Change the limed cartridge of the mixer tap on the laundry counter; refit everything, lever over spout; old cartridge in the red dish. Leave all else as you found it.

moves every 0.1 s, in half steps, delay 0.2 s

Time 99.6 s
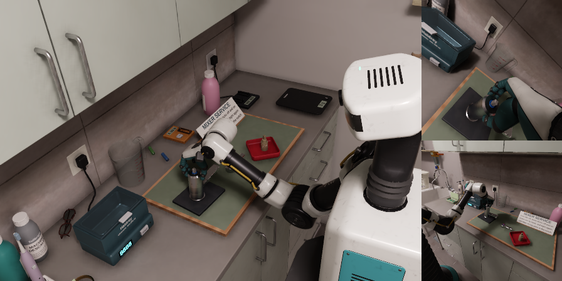C536 R470725514498600502414498551039t514520624i525574625m505573625r490543556l478542551e549712459

R502538496
R501538498
hold
hold
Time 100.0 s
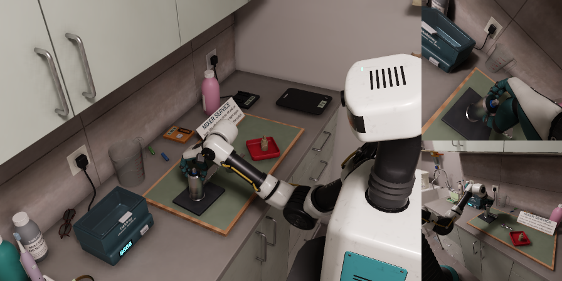C536 R470726514497600502414497551039t514520624i525574625m505572625r490543556l478542551e549712459

hold
R502524496
R502512496
R502502496
R502492496
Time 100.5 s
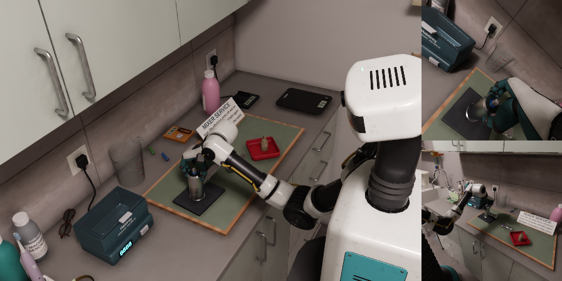C536 R470726515498600502414497551038t514520624i525574625m505572625r490543556l478542551e549712459

R502492495
hold
hold
R502494496500498500500t504535489i497482496m501483494
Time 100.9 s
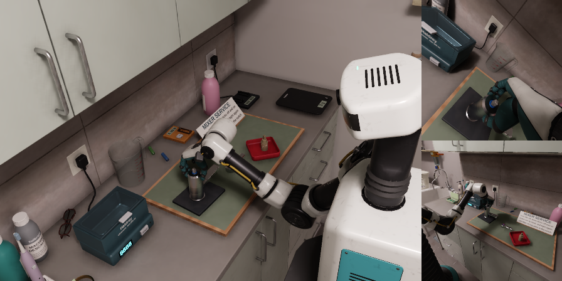C536 R470725514499600501414499551039t514520624i525574625m505572625r490543556l478542551e549712459

R501496498498496499500t501512498i499493499m500494498
R501496498498498499500t500499500i500501500m500501500
R502496496501502498500t500497500i500503500m499503500
Rt500496499i500505500m500505500
R502496496500502500500t500485499i499515500m500515500r500498503l501498502
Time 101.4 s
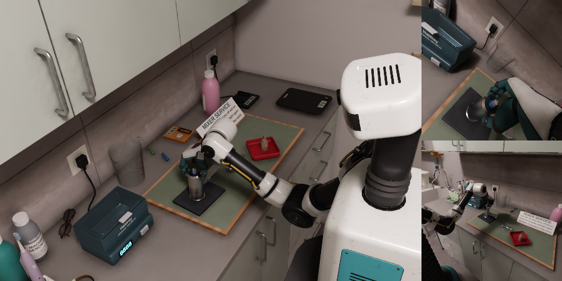C536 R470725515499600500413499550043t514517624i525576626m505574625r490543556l478542551e549712460

Rt501489500i499512500m501515500r500499503l501497503
Rt501494501i499505500m501507500r500498506l500499504
R501486498i500498500m501500500r500499503l500499503
R501472498t500502500
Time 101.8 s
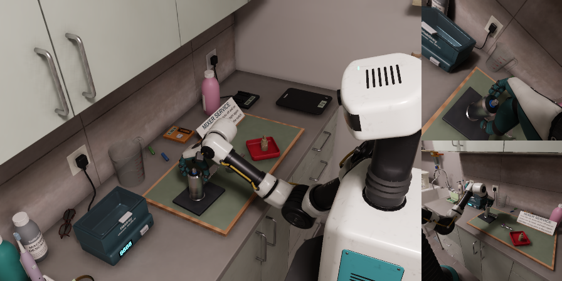C536 R471725514499600501414499551068t515505624i524589626m505589625r490542559l479539553e549712459

R504448502i500499500r500500502l500500502
R508432508t500504500i500496500m500495500r500499505l501500504
R521436522t500505500
R536456538i500496500
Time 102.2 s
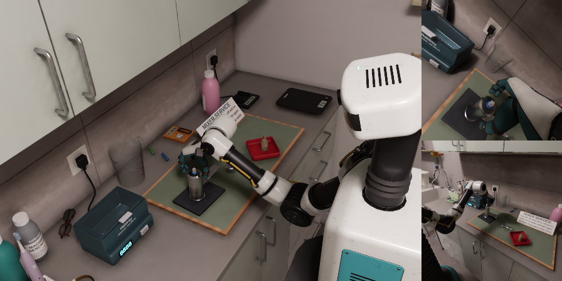C536 R471717516499600501414499551063t515508624i524586626m506586625r490541563l478539557e547709463

R552482556t500510499i499497499m500496499r500500499l500501500
R561502569t500501500i499500500m500499500r500501500l500500501
R565516577i499500500r500500501l500500501
R566520577i501500500r500500501
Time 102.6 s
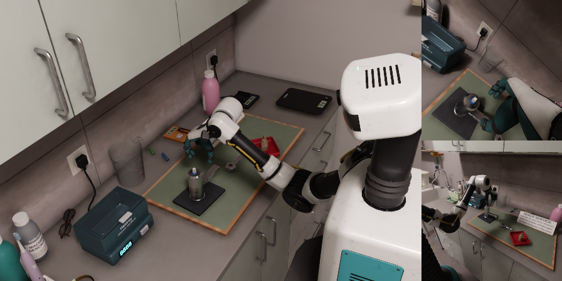C536 R479712524499600501414499551051t515515624i524581625m506581625r490540565l479539559e557705474

R565524575
R564530572l500500499
R557550564500500500500
R546566553
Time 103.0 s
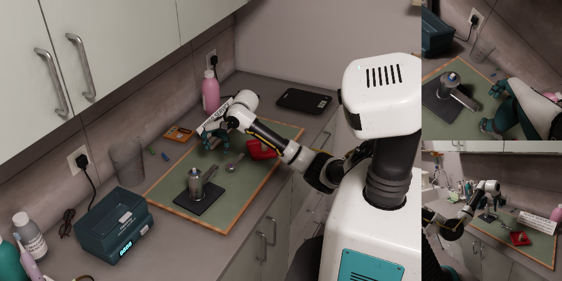C536 R492717541499600500414499551054t515512624i524581625m506582625r490540566l479539560e573699484

R531576533i499500500
R518576519
R507558505
R501536498
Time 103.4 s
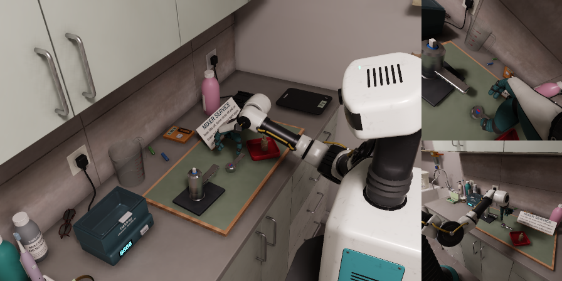C536 R500731551499600500414499551054t515512624i524581625m506582625r490540566l479539559e578699484

R500514496
hold
hold
R499504497
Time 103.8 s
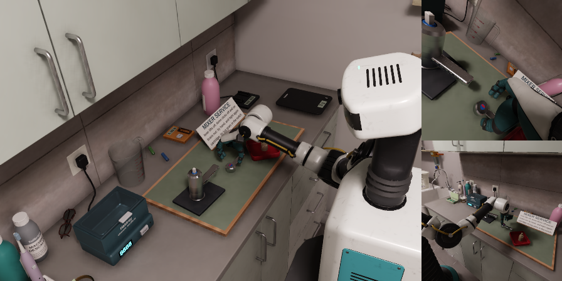C536 R501738551499600500414499551054t515512624i523581625m506582625r490540566l479539559e578700482

R495516496
R493530495
R495538496t500505500i500495500m501495500
R500536496
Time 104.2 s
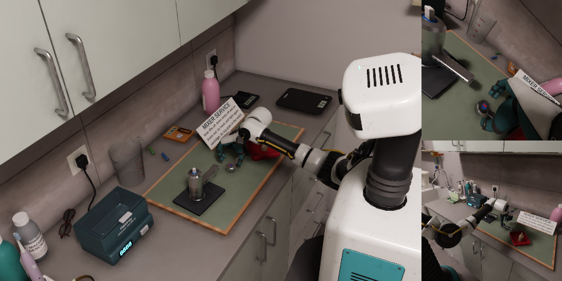C536 R500742551499600500414499551054t515512624i523581625m506582625r490540566l479539559e576702481

R500526496t500505500i500495500m500495500
Rt500504500i500495500m500495500
Rt500504500i500495500m500495500
Rt500504500i500496500m500495500
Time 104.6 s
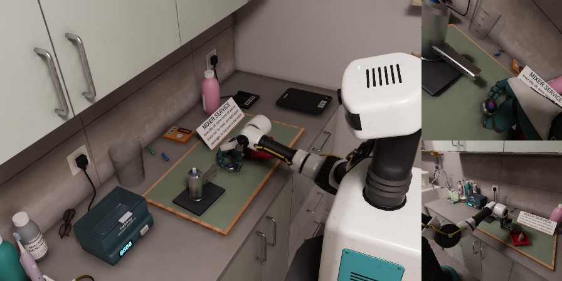C536 R500748551499600500414499551041t515518624i523574625m506574625r490540566l479539559e575703480

Rt500504500i500496500m500495500
Rt500504500i500496500m500495500
Rt500500499i501500500m500495500
Rt500506499i500498500m500498499
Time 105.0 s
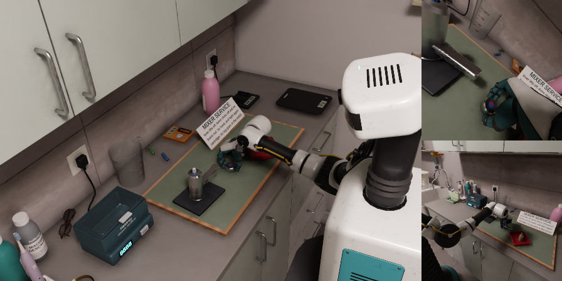C536 R500748551499600500414499551034t515520625i523570625m506569626r490540566l479539559e575703480

R501498498t501520495i499492498m499493497r500500497l500500498
Rt503532490i498486496m499488494l501500497
Rt502524494i499489497m500489496r500500497
Rt502524494i499488497m500488496r500500497l501501497
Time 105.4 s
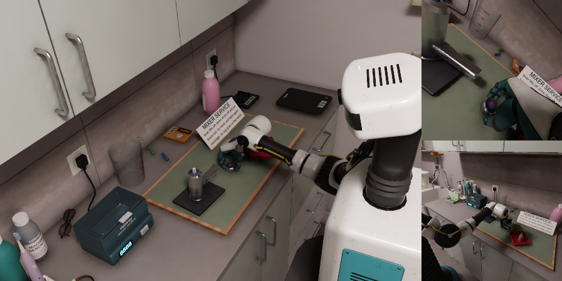C536 R500748551499600500414499551031t515523624i524570625m506568625r490540564l479539558e575703480

R500490496t503532489i498484495m500485494r500500497
R500478496t503534488i498483495m499483494r500500497l500500498
R501454498t503536486i497481494m499482492r500500497l500500498
R501426498t504537485m499481492l500500498
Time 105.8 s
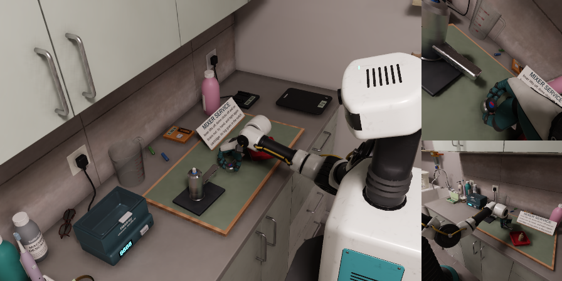C536 R500746551499600500414499551030t515523624i524569625m506568625r490540560l479540554e575703480

R500404496t504539484i497479494m500480492r500501497l500501498
R497390492t505543481i497477492m500478490l500501498
R489388484t505544480i497476492
R478392471500498500500r499501499l500501499
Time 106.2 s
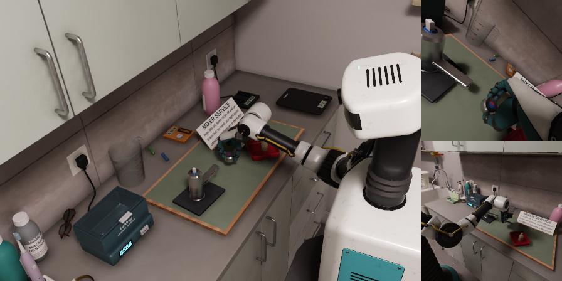C536 R499727550499600501414499551030t515524624i524569625m507568625r491541557l479541552e578699484

R463408451
R448428434
R439454421m498477490r500502499
R431474413500498500500
